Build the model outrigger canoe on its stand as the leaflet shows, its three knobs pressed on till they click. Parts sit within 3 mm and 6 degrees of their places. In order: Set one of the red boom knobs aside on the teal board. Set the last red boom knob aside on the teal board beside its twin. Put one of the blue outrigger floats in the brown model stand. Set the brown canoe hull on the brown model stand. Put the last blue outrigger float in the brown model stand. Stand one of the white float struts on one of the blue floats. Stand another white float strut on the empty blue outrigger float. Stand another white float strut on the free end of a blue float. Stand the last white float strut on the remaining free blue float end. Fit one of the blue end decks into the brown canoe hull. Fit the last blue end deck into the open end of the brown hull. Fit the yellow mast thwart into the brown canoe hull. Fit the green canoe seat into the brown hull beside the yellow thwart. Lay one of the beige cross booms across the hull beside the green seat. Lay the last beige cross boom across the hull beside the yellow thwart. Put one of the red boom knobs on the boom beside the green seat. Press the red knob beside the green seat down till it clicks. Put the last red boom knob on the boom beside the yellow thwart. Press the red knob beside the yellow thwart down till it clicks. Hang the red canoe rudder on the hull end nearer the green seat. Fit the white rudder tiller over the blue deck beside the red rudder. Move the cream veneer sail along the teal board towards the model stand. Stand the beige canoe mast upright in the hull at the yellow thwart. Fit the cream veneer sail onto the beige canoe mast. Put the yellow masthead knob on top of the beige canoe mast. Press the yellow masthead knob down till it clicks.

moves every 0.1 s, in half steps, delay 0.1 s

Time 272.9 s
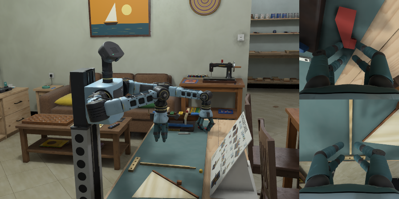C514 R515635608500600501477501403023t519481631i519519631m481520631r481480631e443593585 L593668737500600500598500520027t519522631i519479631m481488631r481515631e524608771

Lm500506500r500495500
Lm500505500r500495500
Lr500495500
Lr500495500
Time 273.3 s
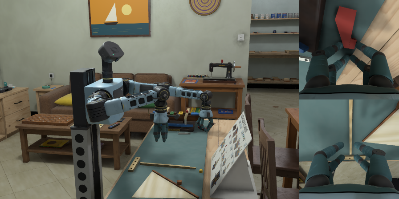C514 R515635608500600501477501403023t519481631i519519631m481520631r481480631e443593585 L593668737500600500598500520028t519522631i519478631m481494631r481509631e524608771

Lt500498499i500503499m500504498r500497498
Lt500493498i500510497m500510495r500491495
Lt500489497i500516495m500516492r500486493
Li500514496
hold
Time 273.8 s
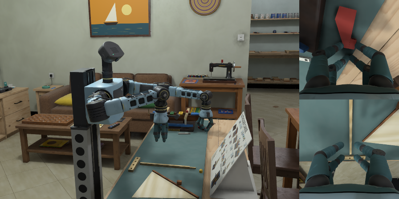C514 R515635608500600501477501403023t519481631i519519631m481520631r481480631e443593585 L593668737500600500598500520024t519520630i519480630m481496631r481507631e524608771

L497488503i500514495
L497470503i500515495r500486493
L496446501m500515492
L493424498
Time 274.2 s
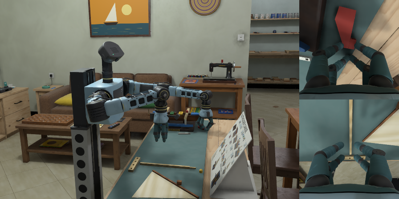C514 R515635608500600501477501403023t519481631i519519631m481520631r481480631e443593585 L594666737500600500598500520023t519519630i519480631m481496631r481507631e524608771

L478416482500514500500i500516495r500485493
L456420456500540500500t500491497m500516492
L436444434500564500500i500516494r500485492
L425476424500580500500
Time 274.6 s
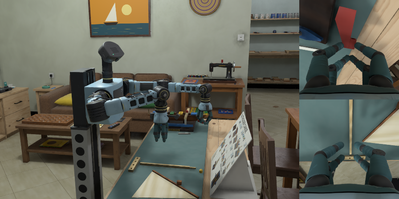C514 R515635608500600501477501403023t519481631i519519631m481520631r481480631e443593585 L591654734500600500599500513023t519519631i519480631m481496631r481507631e525603773

L424504422500586500500
L425520427501588502500
L428526427501588502500
L429528429500588503500
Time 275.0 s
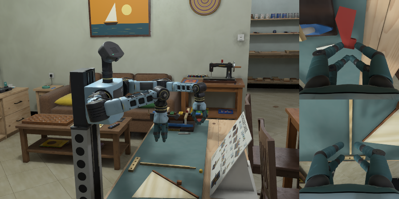C514 R515635608500600501477501403023t519481631i519519631m481520631r481480631e443593585 L579652722501600500594499467023t519519631i519480631m481496631r481507631e524603776

L428528427498584501500
L428528427498580501500
L432532432498570501500
L443538443498558501500
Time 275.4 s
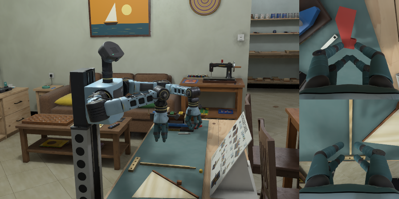C514 R515635608500600501477501403023t519481631i519519631m481520631r481480631e443592585 L568657710501600500568500427023t519519631i519480631m481496631r481507631e524605773

L459540459498540501500
L477536478
L487526490
L494514499
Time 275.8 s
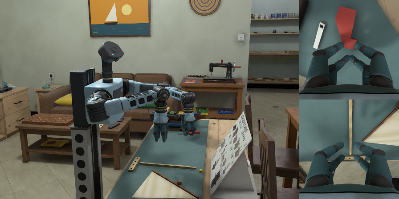C514 R515635608500600501477501403023t519481631i519519631m481520631r481480631e443592585 L560663702500600500546500411023t519519631i519480631m481496631r481507631e524608770

hold
hold
hold
hold
hold
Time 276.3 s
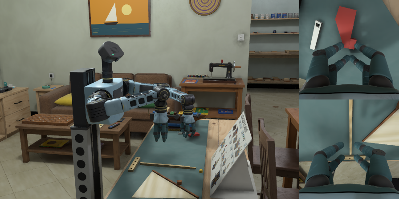C514 R515635608500600501477501403023t519481631i519519631m481520631r481480631e443592585 L559665701500600500545500411023t519519631i519480631m481496631r481507631e524609770

hold
hold
hold
L500500503
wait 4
L498502501502500499500
L498506501502500496500
L498510501502498496500
L498512501
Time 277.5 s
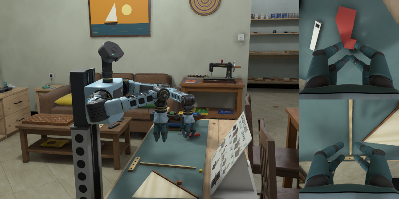C514 R515635608500600501477501403023t519481631i519519631m481520631r481480631e443592585 L560666701501600501546500411023t519519631i519480631m481496631r481507631e524609769

L498512501500498497500
L498510501502498496500
L498506501
L498502501500498497500
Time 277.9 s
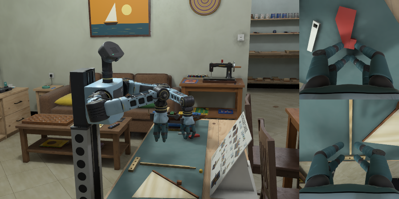C514 R515635608500600501477501403023t519481631i519519631m481520631r481480631e443592585 L560668701502600501546500411023t519519631i519480631m481496631r481507631e524610769

hold
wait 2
Lt500495499i500508498m500508496r500492497
Lt500501500i500501500m500501500r500501500
Lt500502500i500498500m500498500r500502500
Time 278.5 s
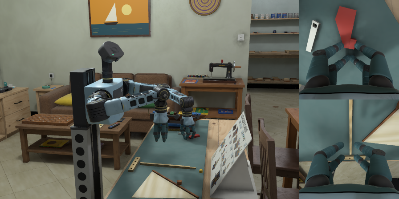C514 R515635608500600501477501403023t519481631i519519631m481520631r481480631e443592585 L560668701504600502547500412024t519520631i519480631m481496631r481507631e524610769

Lt500504500i500496500m500496500r500504500
Lt500510500i500490500m500484500r500515500
Lt500510500i500490500m500479500r500516500
Lt500504500i500495500r500514500
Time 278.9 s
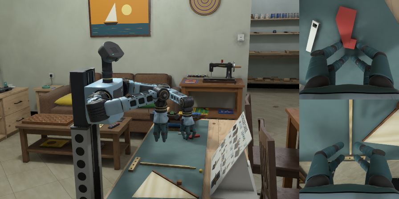C514 R515635608500600501477501403023t519481631i519519631m481520631r481480631e443592585 L560668701504600502547500412037t519527631i519474631m481488632r481516631e524610769

Lt500498500i500501500
L498488501
L498468501
L498440501
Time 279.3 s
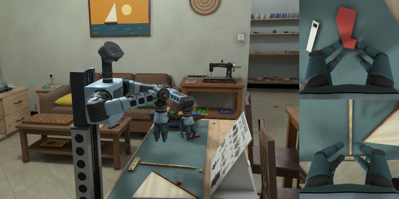C514 R515635608500600501477501403023t519481631i519519631m481520631r481480631e443593585 L560667701504600502547500412039t519527631i519472631m481474631r481526631e524610769

L497414503
L497404503
L497410503
L498428501
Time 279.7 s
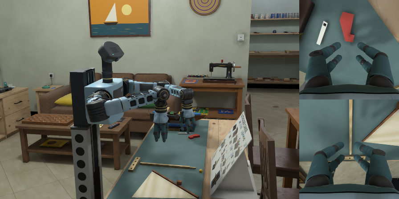C514 R515635608500600501477501403023t519481631i519519631m481520631r481480631e443592585 L560654701504600501547499412038t519527631i519473631m481473631r481526631e525605770

L498448501
L500468503
hold
hold
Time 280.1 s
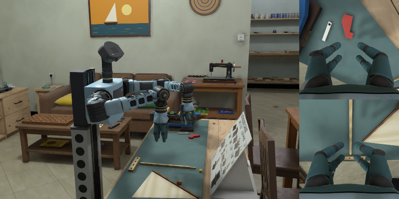C514 R515635608500600501477501403023t519481631i519519631m481520631r481480631e443592585 L560646701504600501547500412038t519527631i519473631m481473631r481526631e525601769

hold
hold
B500505500
B499517499
B498532498
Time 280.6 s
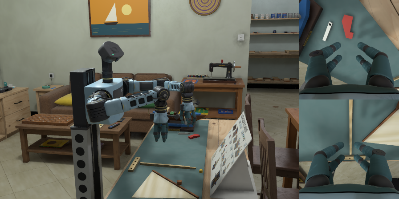C514 R515635608500600501477501403023t519481631i519519631m481520631r481480631e443592586 L560646701504600502547500412038t519527631i519473631m481473631r481526631e525600770

R500494513497500500500 B497543498
B497544498
B498536498
B499520499
